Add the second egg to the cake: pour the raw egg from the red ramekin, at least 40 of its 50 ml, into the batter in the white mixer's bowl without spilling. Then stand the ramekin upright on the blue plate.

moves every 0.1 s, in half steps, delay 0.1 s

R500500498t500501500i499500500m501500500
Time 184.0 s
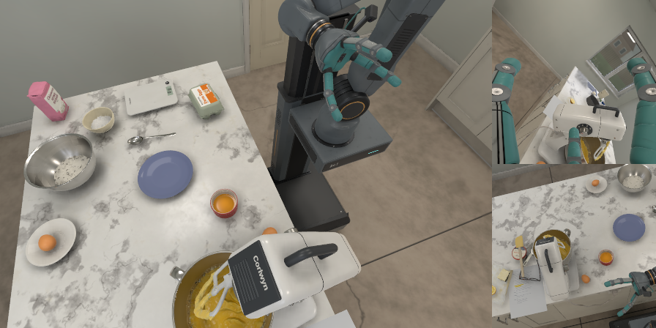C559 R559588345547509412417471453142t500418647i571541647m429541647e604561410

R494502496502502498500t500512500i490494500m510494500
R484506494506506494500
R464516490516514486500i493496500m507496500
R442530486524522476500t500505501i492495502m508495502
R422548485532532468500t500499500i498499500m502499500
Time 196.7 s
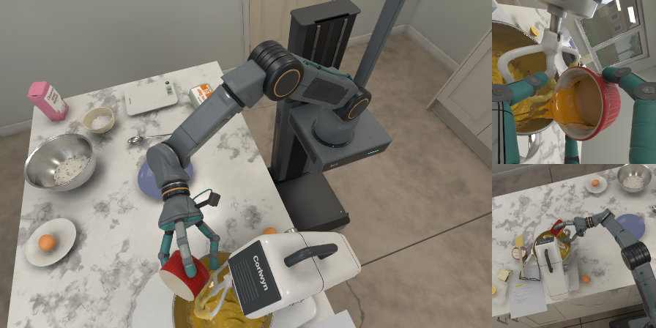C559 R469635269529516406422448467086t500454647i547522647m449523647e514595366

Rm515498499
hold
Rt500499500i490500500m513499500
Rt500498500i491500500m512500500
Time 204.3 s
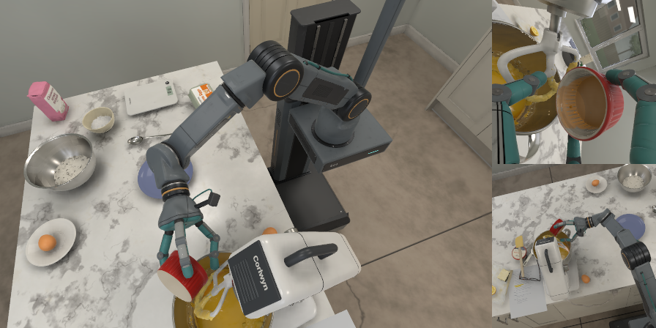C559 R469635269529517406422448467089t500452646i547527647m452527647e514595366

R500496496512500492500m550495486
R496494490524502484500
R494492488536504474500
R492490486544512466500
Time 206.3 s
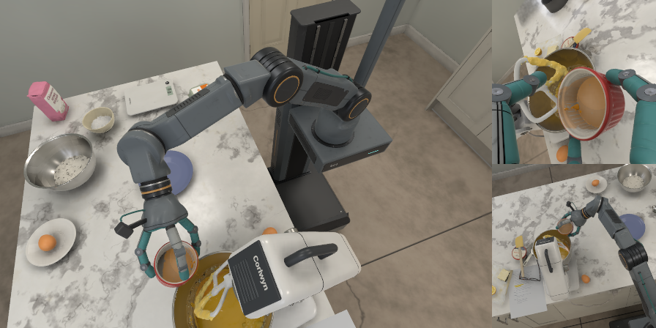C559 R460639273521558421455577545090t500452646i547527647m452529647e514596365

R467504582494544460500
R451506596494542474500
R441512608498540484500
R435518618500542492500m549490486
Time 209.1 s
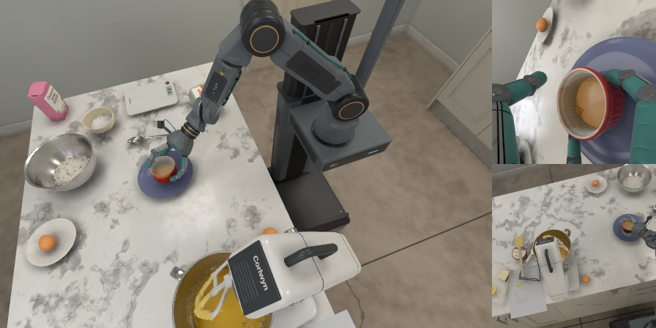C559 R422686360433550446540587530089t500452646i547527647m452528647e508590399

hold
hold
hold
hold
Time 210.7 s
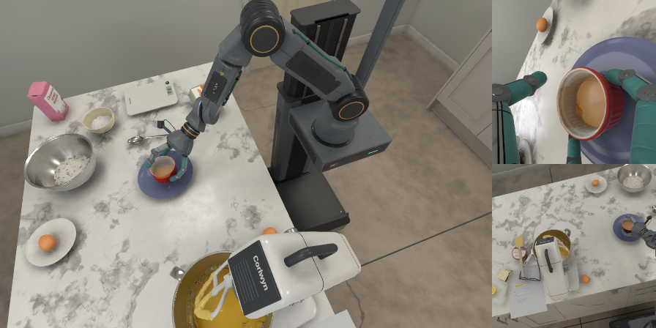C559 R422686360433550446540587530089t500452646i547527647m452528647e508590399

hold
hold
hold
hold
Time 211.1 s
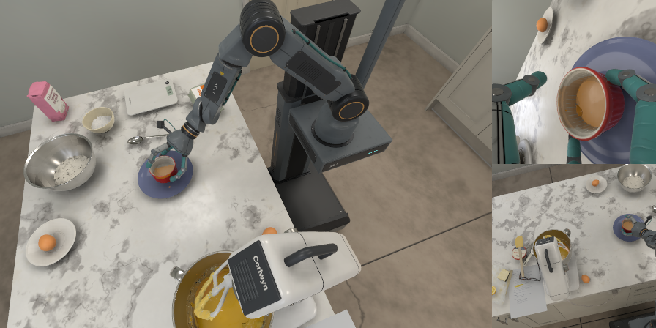C559 R422686360433550446540587530089t500452646i547527647m452528647e508590399

hold
hold
hold
hold
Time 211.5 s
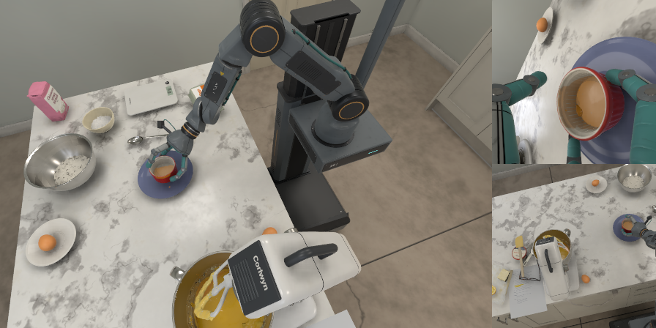C559 R422686360433550446540587530089t500452646i547527647m452528647e508590399

hold
hold
hold
Rm547488487
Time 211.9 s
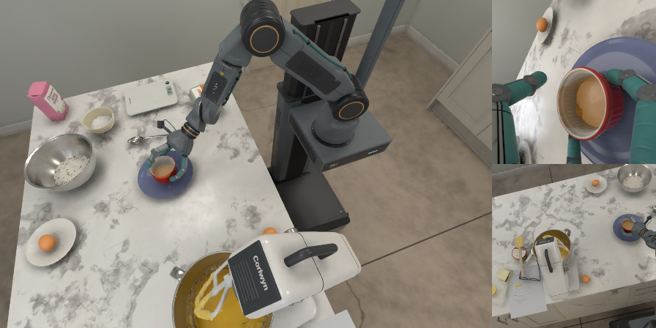C559 R422686360433550446540587530089t500452646i547527647m452528647e508590399

hold
hold
hold
hold
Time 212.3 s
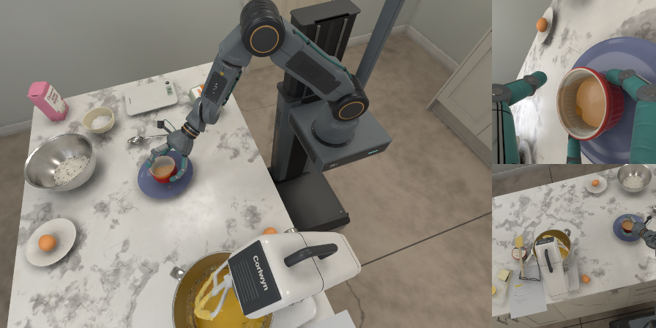C559 R422686360433550446540587530089t500452646i547527647m452528647e508590399

hold
hold
hold
hold
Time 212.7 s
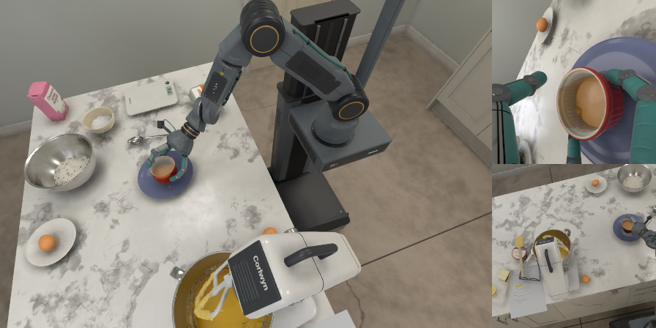C559 R422686360433550446540587530089t500452646i547527647m452528647e508590399

hold
hold
hold
hold
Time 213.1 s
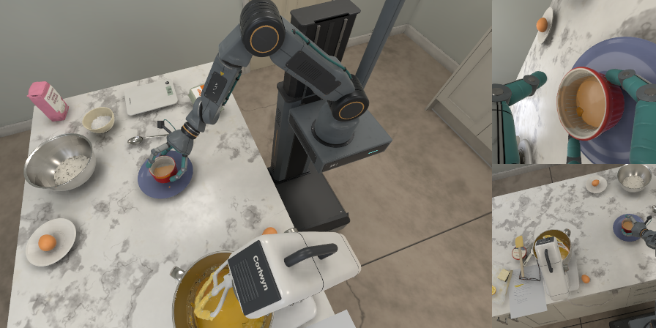C559 R422686360433550446540587530089t500452646i547527647m452528647e508590399

hold
hold
hold
hold
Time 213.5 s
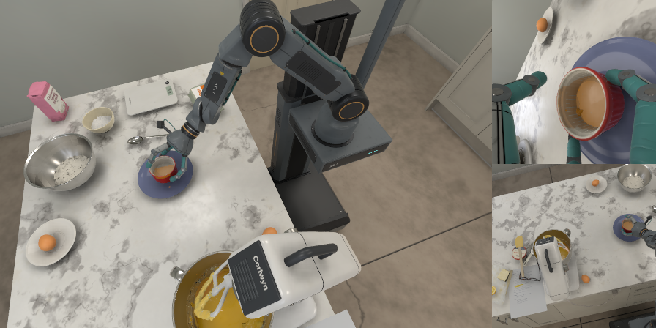C559 R422686360433550446540587530089t500452646i547527647m452528647e508590399

hold
hold
hold
hold
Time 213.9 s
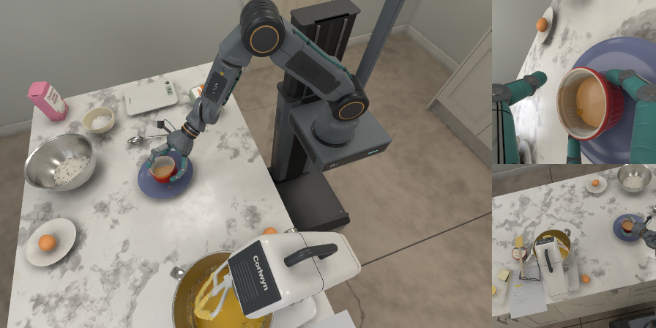C559 R422686360433550446540587530089t500452646i547527647m452528647e508590399

hold
hold
Ri453490487
hold
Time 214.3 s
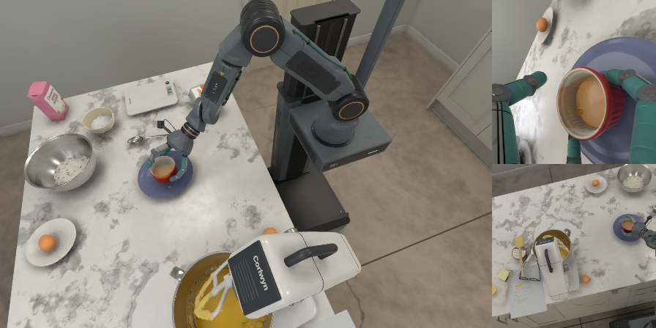C559 R422686360433550446540587530089t500452646i547527647m452528647e508590399

hold
hold
R500500500502502498500
R498502500504502498500m548489487
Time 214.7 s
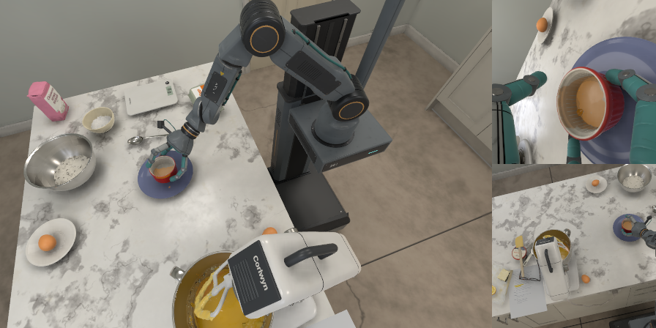C559 R422686360433550446540587530089t500452646i547527647m452528647e508590399

R496508500504502496500
R498516500
R500518498
R502516498
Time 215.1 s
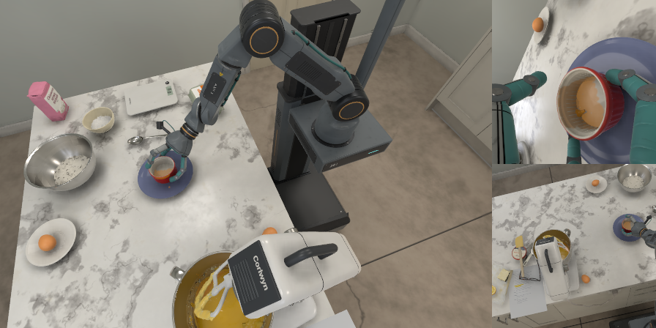C559 R421688361433552447542585532089t500452646i547527647m452528647e507590399

R502510498
hold
R504502500
hold
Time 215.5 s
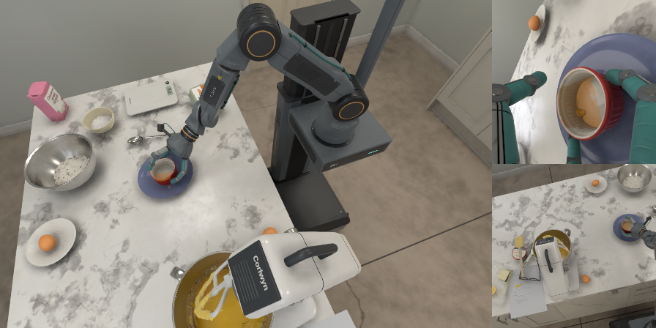C559 R421691361433552447542585531089t500452646i547527647m452528647e506592398

hold
hold
hold
hold
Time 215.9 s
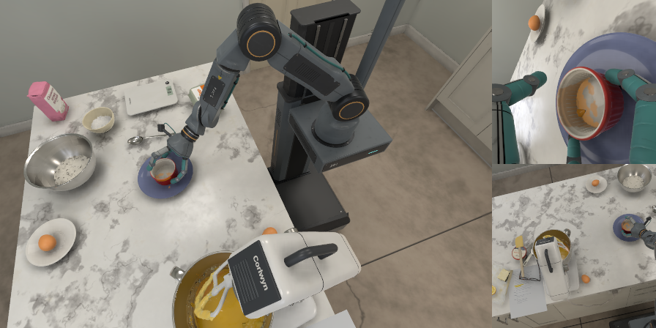C559 R421691361433552447542585532089t500452646i547526647m452528647e506592398

Ri453492487
R502498498
hold
hold
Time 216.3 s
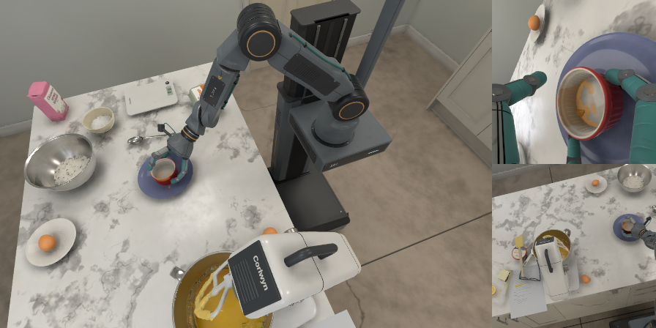C559 R421691361433552447542585532089t500452646i547526647m452528647e506592398

hold
hold
hold
hold
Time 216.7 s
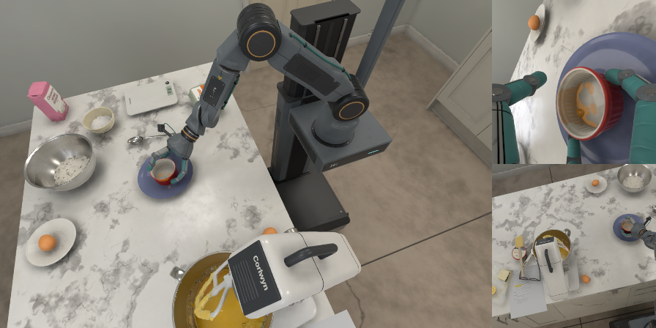C559 R421691360433552447542585532089t500452646i547526647m452528647e506592398

hold
hold
hold
Rt500494500i457495489m544492489
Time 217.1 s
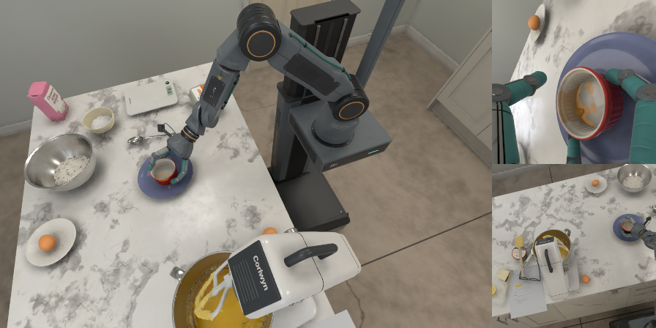C559 R421691360433552447542585532089t500452646i547526647m452528647e506592398

Rt500483500i465501495m536498495
Ri467503496m534499496
R502498500i468504497m533499497
Rt500496500i470504497m532499497
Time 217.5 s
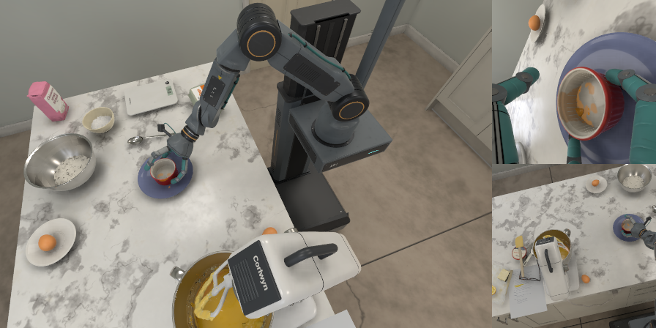C559 R421691360433552447542585532099t500438647i547528647m451529647e506592398

Ri472504497m530499497
Ri474504497m529499497
Ri476505498m527500498
Ri478505498m526500498
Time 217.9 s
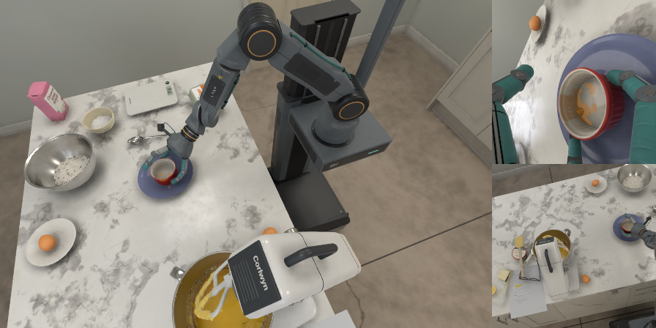C559 R421690361433552447542585532103t500434647i547529648m451530648e506592398

Ri480506498m524500498
Ri481506499m523500499
Ri483507499m521501499
Ri485507499m519501499
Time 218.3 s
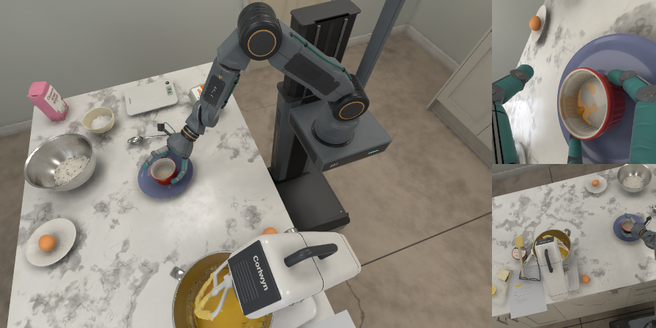C559 R421690361433552447542585532104t500434647i548530648m451531648e506592398

Ri486507499m518501499
Ri488507499m516501499
Ri489506499m514501499
Ri491506499m512502500
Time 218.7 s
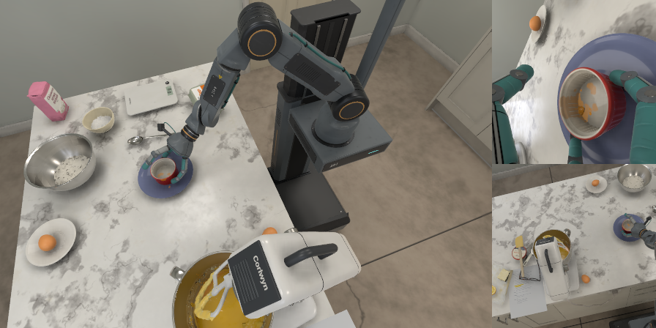C559 R421690361433552447542585532105t500434647i548533648m452532648e506592398

Ri492506499m510502500
Ri492506499m508502500
Ri495502500m506503500
Ri496500500m504503500
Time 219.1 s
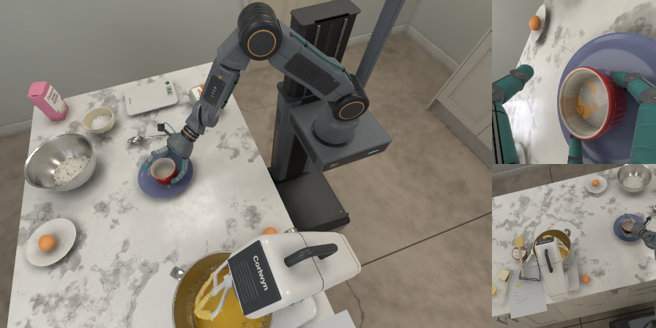C559 R421690361433552447542585532107t500434647i549538647m452531648e506592398

Ri498499500m503503500
Ri499499500m501503499
Ri500499500m499503499
Ri501499500m498503499
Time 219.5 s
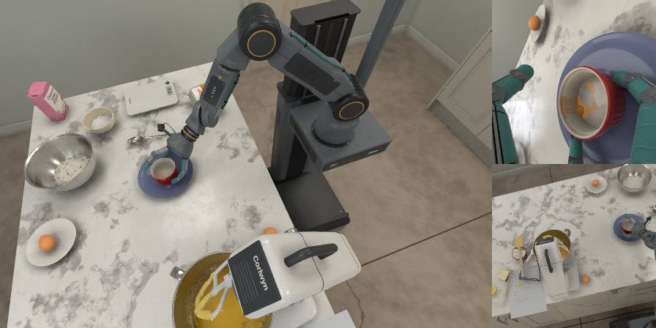C559 R421691361433552447542585532108t500434647i550537647m452533648e506592398

Ri502498500m497503500
Ri503498500m494499500
Ri505497500m493497500
Ri505498500
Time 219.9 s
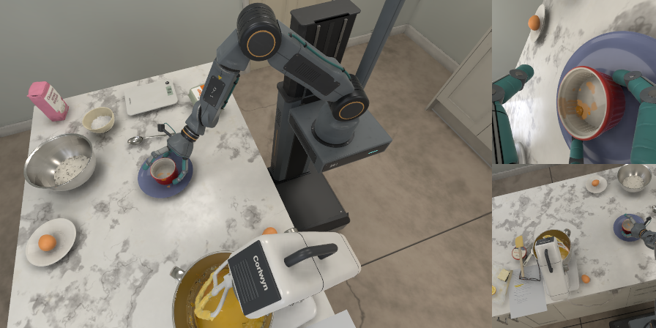C559 R421691361433552447542585532111t500434647i551535647m449536647e506592398

Ri504499500
Rt500499500i503500500m498500500
R506496500t500497500i504501500m496502500
R510492504
